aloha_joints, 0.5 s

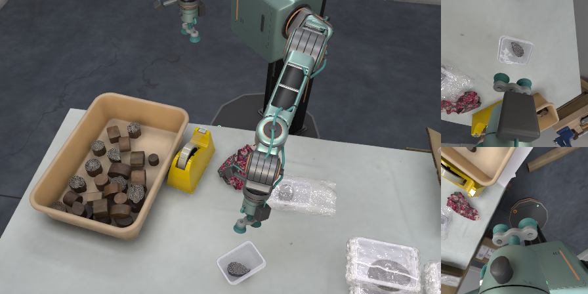R joints 152 -15 59 72 63 -71 -3, 449 90 325, 0 0 -100, 0 -100 0, 40. L joints 130 31 -15 55 7 -51 46, 645 638 161, 28 14 -95, 96 -9 27, 40. Torso joints 521. Camera 994 1013 1115, -36 -51 -78, -81 58 0
[2.271, 0.536, -0.266, 0.959, 0.114, -0.883, 0.797, 1.00, 2.646, -0.261, 1.034, 1.253, 1.095, -1.235, -0.045, 1.00, 0.521]

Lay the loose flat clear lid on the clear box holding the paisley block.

done
